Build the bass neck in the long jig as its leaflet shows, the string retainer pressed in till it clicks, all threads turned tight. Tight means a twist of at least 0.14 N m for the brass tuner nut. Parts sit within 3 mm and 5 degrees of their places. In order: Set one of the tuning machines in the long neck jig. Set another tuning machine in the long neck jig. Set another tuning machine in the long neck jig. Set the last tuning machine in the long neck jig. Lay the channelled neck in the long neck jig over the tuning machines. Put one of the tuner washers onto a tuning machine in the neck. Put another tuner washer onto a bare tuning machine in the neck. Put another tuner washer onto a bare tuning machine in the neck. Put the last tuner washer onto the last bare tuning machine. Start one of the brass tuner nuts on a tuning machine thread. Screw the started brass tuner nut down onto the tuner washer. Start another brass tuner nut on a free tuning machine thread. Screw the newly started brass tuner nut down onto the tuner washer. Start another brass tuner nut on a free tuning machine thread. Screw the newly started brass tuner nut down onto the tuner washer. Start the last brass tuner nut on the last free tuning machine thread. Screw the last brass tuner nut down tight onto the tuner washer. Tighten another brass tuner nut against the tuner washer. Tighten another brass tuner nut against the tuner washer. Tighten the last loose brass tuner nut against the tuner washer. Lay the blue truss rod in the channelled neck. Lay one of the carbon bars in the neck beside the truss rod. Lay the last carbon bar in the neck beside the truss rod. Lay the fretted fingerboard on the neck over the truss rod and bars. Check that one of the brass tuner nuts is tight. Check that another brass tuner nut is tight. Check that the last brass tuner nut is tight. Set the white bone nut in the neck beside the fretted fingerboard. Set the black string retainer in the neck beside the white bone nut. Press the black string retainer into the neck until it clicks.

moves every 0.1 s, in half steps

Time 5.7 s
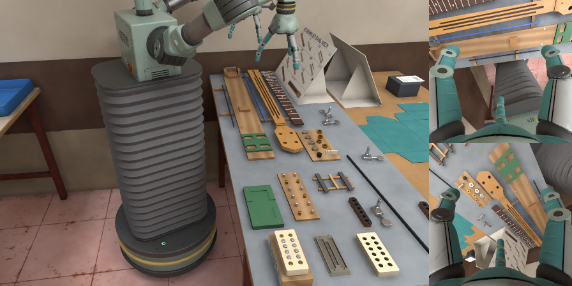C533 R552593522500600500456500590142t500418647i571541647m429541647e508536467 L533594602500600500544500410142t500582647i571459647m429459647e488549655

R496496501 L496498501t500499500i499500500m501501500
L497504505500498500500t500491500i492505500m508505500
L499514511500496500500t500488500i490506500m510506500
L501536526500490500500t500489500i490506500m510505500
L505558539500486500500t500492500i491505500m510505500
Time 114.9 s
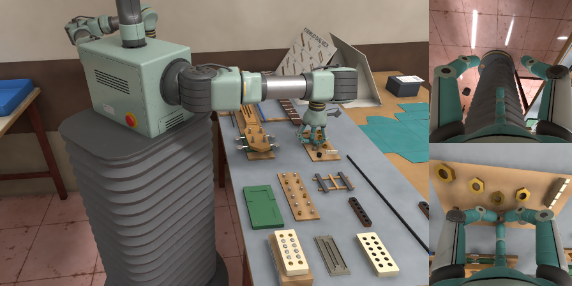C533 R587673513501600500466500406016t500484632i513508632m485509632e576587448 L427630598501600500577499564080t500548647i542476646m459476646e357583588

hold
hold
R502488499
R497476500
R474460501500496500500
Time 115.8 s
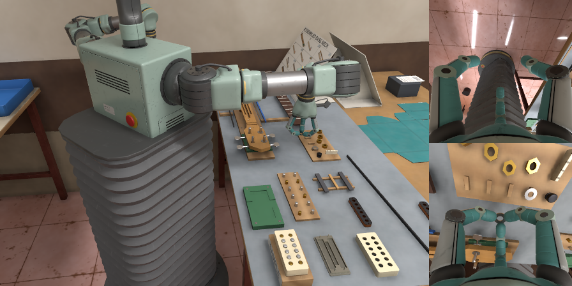C533 R573664515501600500474500403016t500484632i514508632m486508632e576581448 L427630598501600500577499564080t500548647i542476646m459476646e357583588

R339458520500470500500e491472553
R336464519500470503500e487478567
R339470520500470503500i499498499m501497499e481480584
R347478517500472503500
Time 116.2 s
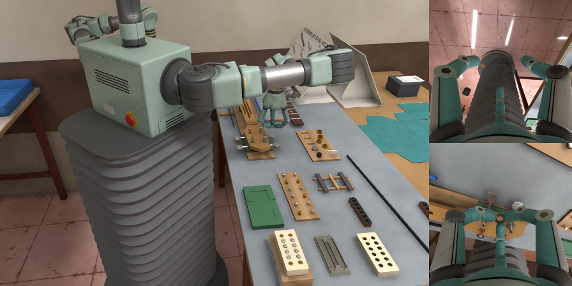C533 R546658518501600500493500400016t500484632i514508632m486508632e574577458 L427630598501600500577499564080t500548647i542476646m459476646e357583588

R366490514500474500500m501498499
R402504509498482501500
R440516505500488500500
R474516501
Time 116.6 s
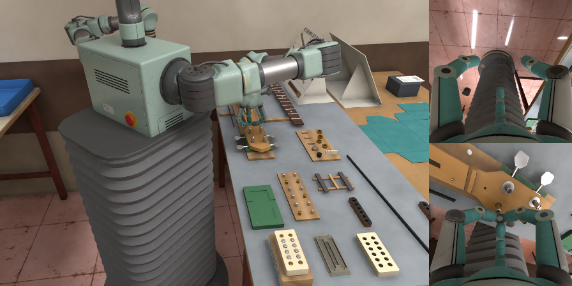C533 R527657521501600500505500400016t500483632i514508632m486508632e570577471 L426630598501600500577499564080t500548647i542476646m459476646e357583588

R492508497501498502500
hold
R500498497
hold
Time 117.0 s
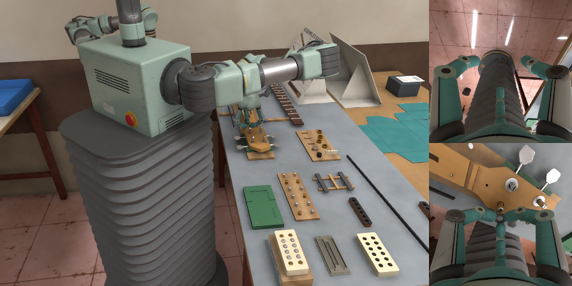C533 R526659521500600500506500400016t500483632i514508632m486508632e570578471 L427630598501600500577499564080t500548647i542476646m459476646e357583588

hold
hold
R507502499
R513506502
R515510502
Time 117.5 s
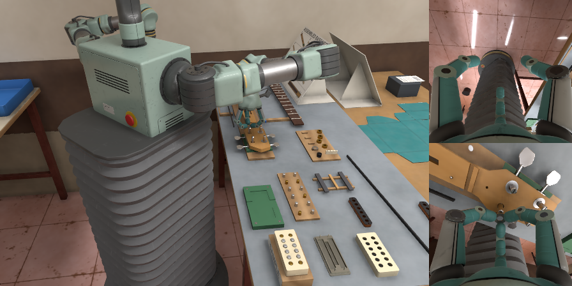C533 R527660522500600500506500400016t500483632i514508632m486508632e570579471 L427630598501600500577499564080t500548647i542476646m459476646e357583588

R511512504
R506512500
R502514499
R500520497
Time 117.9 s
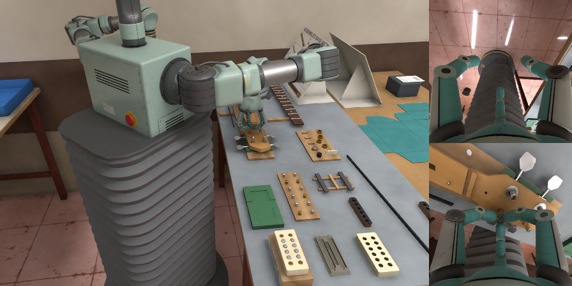C533 R528662522500600500506500400016t500483632i514508632m486508632e570580471 L427630598501600500577499564080t500548647i542476646m459476646e357583588

R500526497
R500528497
R500524497t500502499i500498500m500498500
Rt500501500i500499500m500499500
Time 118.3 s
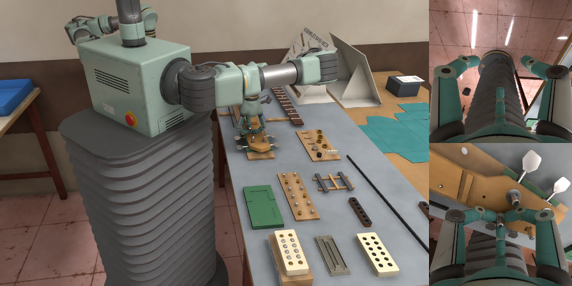C533 R528667522500600500506500400016t500483632i514508632m486508632e570583472 L427630598501600500577499564080t500548647i542476646m459476646e357583588

Rt500499500i501500500m499500500
Rt500498500i502501500m498501500
R500498497t500496500i503502500m497502500
Rt500494500i505504500m495503500
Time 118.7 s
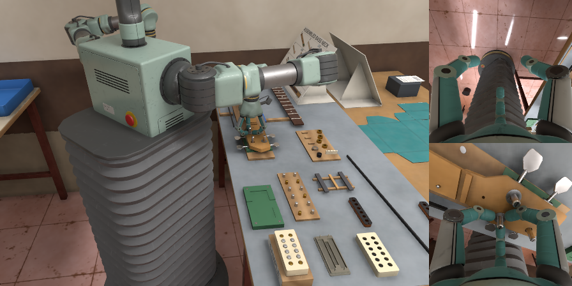C533 R528667522500600500506500400020t500481632i515508632m485509632e570584472 L427630598501600500577499564080t500548647i542476646m459476646e357583588

Ri505503500m495503500
hold
hold
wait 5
R500486497
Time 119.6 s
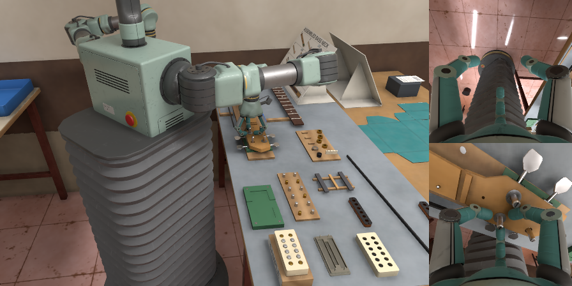C533 R528667522500600500506500400031t500476632i520511632m480512632e570584472 L427630598501600500577499564080t500548647i542476646m459476646e357583588

R500474497
R500458497500502500500
R508450493500506500500
R538454485500528500500
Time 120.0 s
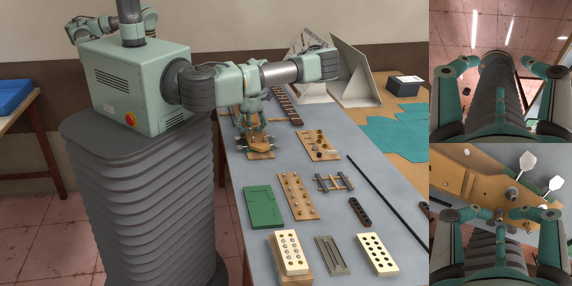C533 R528662522501600500505500400031t500476632i520511632m480512632e571580471 L427630598501600500577499564080t500548647i542476646m459476646e357583588

R575462474500554500500
R614480460500584500500
R639492452500602500500
R652504446500612500500
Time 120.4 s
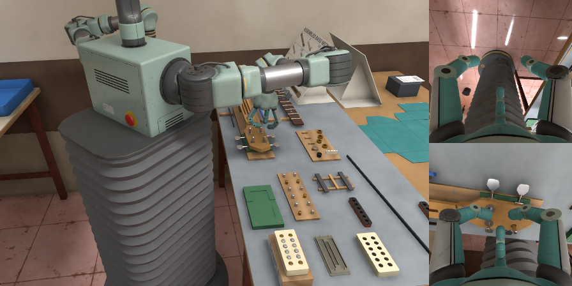C533 R544658517500600500464500407031t500476632i520511632m480512632e575579456 L427630598501600500577499564080t500548647i542476646m459476646e357583588

R655510446502614499500
R654516444500614497500
R651522447500612497500
R638528451499604498500e502518453
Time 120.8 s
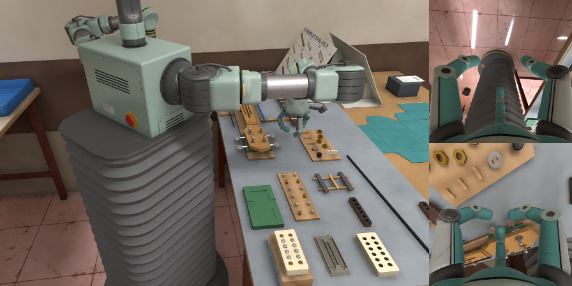C533 R571660508500600500414500450031t500476632i520511632m480512632e577583440 L427630598501600500577499564080t500548647i542476646m459476646e357583588

R620534458500588500500
R583534470502560499500
R545532482500534497500
R515522492
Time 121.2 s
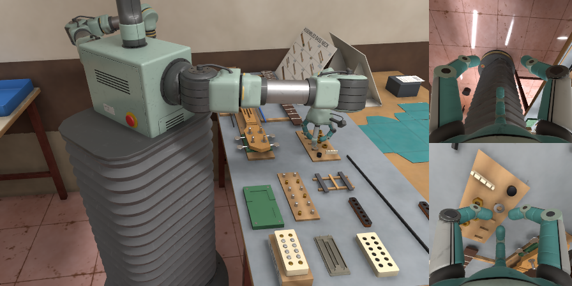C533 R587666502500600500401500488031t500476632i520511632m480512632e576587435 L427630598501600500577500564080t500548647i542476646m459476646e357583588

hold
hold
hold
hold
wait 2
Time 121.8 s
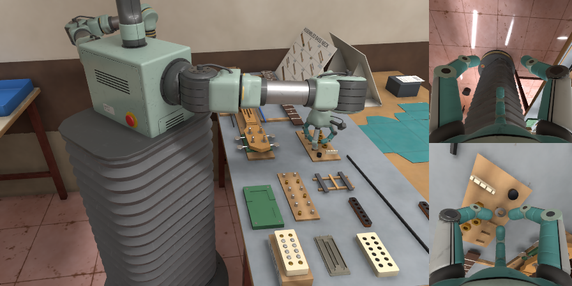C533 R588668502501600499400501491031t500476632i520511632m480512632e576587436 L427630598501600500577499564080t500548647i542476646m459476646e357583588

R497498500
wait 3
R499508498501500502500
R499520498503500503500
R499528498
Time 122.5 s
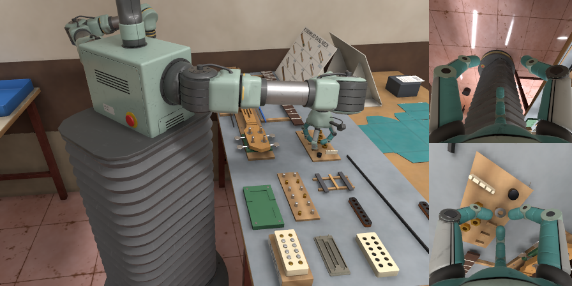C533 R588669502501600500400501491031t500476632i520511632m480512632e576588436 L427630598501600500577499564080t500548647i542476646m459476646e357583588

R499526498
R499516498
R499506498
hold
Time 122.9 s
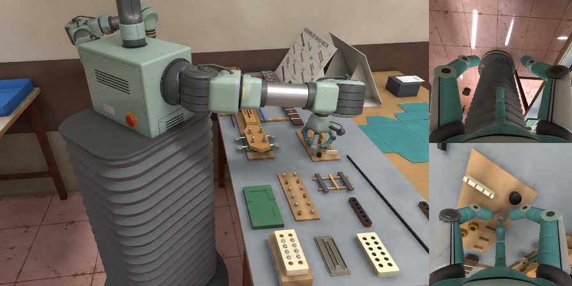C533 R588673502500600500400500491031t500476632i520511632m480512632e576590436 L427630598501600500577499564080t500548647i542476646m459476646e357583588

Rt500505500i497498500m503498500
Ri496498500m504498500
Rt500505500
Rt500503500i496498500m504498500
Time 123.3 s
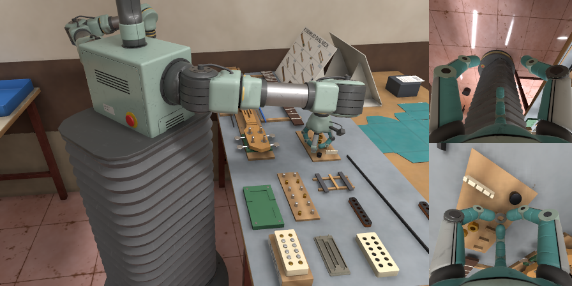C533 R588673502500600500400500491023t500481632i517510632m483510632e576590436 L427630598501600500577499564080t500548647i542476646m459476646e357583588

Rt500503500i496498500m504498500
Rt500503500i496498500m504498500
Rt500498500i496498500m504498500
Rt500500499i499500500m500499500
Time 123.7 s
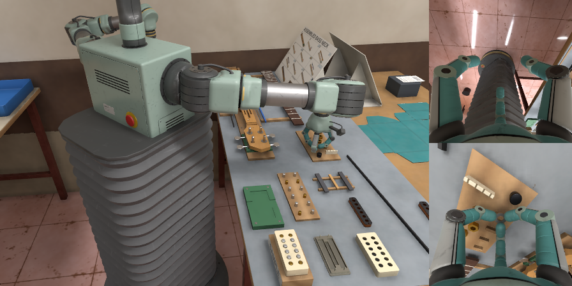C533 R588673502500600500400500491017t500483633i514508633m486508633e576590436 L427630598501600500577499564080t500548647i542476646m459476646e357583588

Rt500502498i497498497m503498497
Rt500504498i496498497m504498497
hold
hold
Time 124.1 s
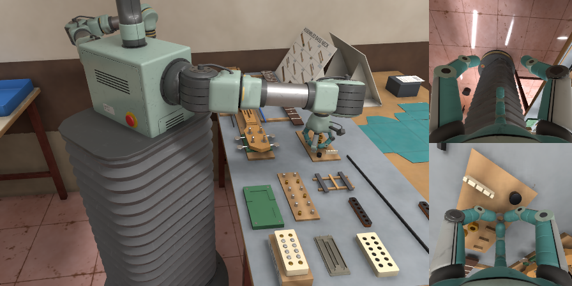C533 R588673502500600500400500491016t500483632i513508632m486508632e576590436 L427630598501600500577499564080t500548647i542476646m459476646e357583588

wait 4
R499488498
R493476498500498500500
R473460500500490500500
R443450502500480500500
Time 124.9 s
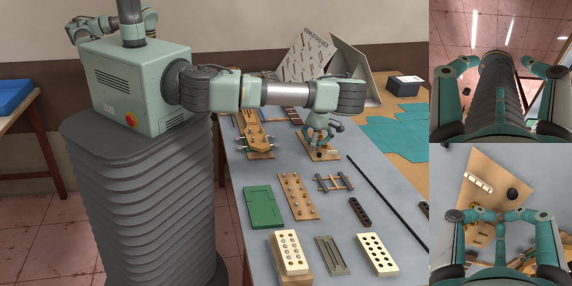C533 R587670502500600500401500490016t500483632i513508632m486508632e576589435 L427630598501600500577500564080t500548647i542476646m459476646e357583588

R403446505502466499500
R372446506502454499500
R349452508500446500500
R341456510500442500500
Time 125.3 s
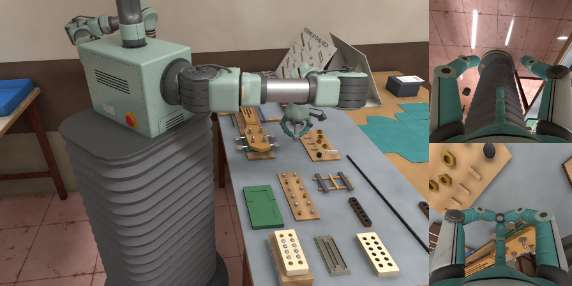C533 R564661504500600501407501463016t500483632i513508632m486508632e577585435 L427630598501600500577499564080t500548647i542476646m459476646e357583588

R336464511498440501500
R338470510500440500500
R347480507498444501500e491488593
R366490506501452502500e487494591
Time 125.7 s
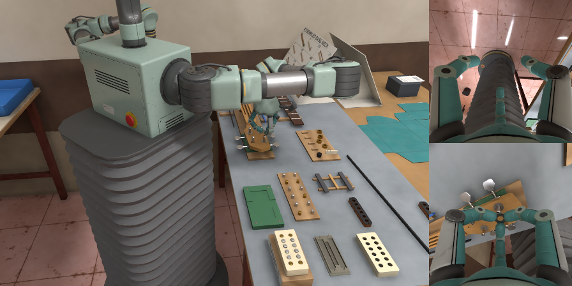C533 R537656506501600501426501433016t500483632i514507632m486508632e576582447 L427630598501600500577500564080t500548647i542476646m459476646e358583588

R403504502500466503500
R442514501501480502500
R473516497
R490508498500496500500
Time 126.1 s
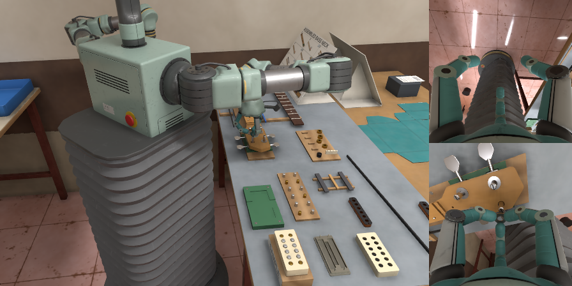C533 R527658507500600501434501425016t500483632i514507632m486508632e575583457 L427630598501600500577499564080t500548647i542476646m459476646e357583588

R497502497
hold
hold
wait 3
R502498496i496499498m504499498
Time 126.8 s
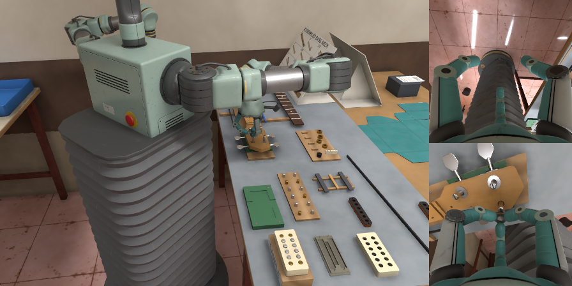C533 R527659507500600500435500424016t500483632i514507632m486508632e575583458 L427630598501600500577499564080t500548647i542476646m459476646e357583588

hold
hold
hold
R507502496
R513506497
